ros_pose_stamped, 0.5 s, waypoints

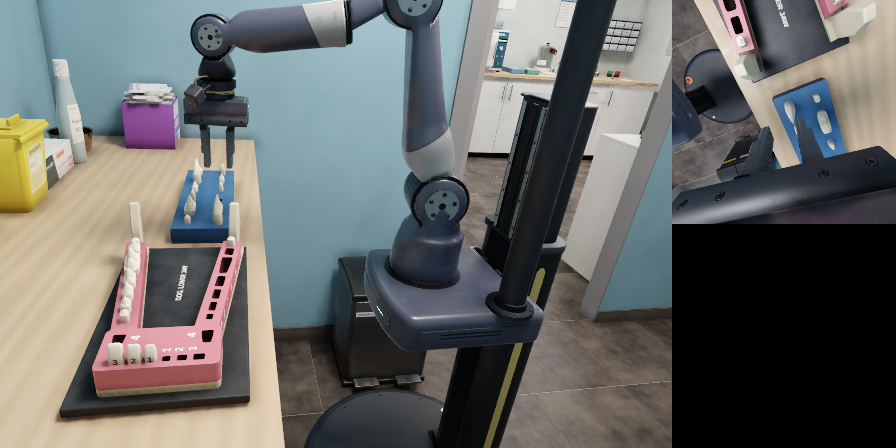R 484 -75 173, 0 0 -100, 99 -10 0, 31. Base. Camera 457 803 453, -22 -88 -42, -98 20 8
pose: {position: {x: 0.4840, y: -0.0751, z: 0.1725}, orientation: {x: 0.743, y: 0.669, z: -0.001, w: 0.001}}
gripper: {position: 0.0305}
base: {forward: 0.0000, left: 0.0000, turn_left: 0.000}

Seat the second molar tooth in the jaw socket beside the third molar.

pose: {position: {x: 0.5186, y: -0.2666, z: 0.1649}, orientation: {x: 0.725, y: 0.688, z: -0.004, w: 0.001}}
base: {forward: -0.0001, left: 0.0001, turn_left: 0.000}
